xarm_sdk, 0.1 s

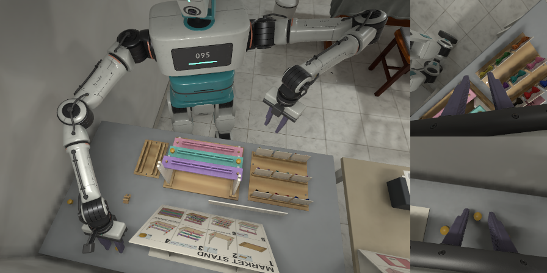R 675 -404 843, 36 -11 -92, -30 -95 -1, 43. L 329 250 1008, 0 0 -100, 77 63 0, 40. Base. Camera 723 -49 1730, -47 4 -88, 12 99 -2
right.set_servo_cartesian([675.3, -403.6, 843.1, -179.6, -22.4, -17.8])
right.set_gripper_position(283)
left.set_servo_cartesian([329.1, 249.6, 1007.9, 179.8, -0.1, 129.4])
left.set_gripper_position(265)
base.move(0.0, 0.0, 0.0)

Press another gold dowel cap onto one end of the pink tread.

right.set_servo_cartesian([675.8, -403.7, 822.6, -179.6, -22.5, -17.8])
left.set_servo_cartesian([329.3, 249.6, 1007.8, 179.8, -0.1, 129.4])
